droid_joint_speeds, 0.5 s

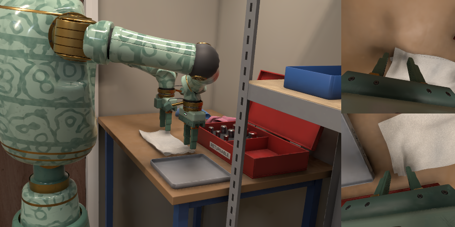R joints 88 24 -108 93 -122 83 -132, 458 -101 32, -1 0 -100, 0 100 0, 38. L joints 78 30 -94 96 -135 94 40, 458 120 31, 0 0 -100, 0 -100 0, 46. Torso joints 370. Base. Camera -109 -1181 449, 40 88 -25, 91 -40 5

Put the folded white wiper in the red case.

[0.12, 0.03, 0.03, 0.08, 0.06, 0.09, -0.03, 0.66, 0.11, -0.02, 0.03, 0.06, 0.05, 0.11, 0.01, 0.58, 0.000, 0.000, 0.000, 0.000]
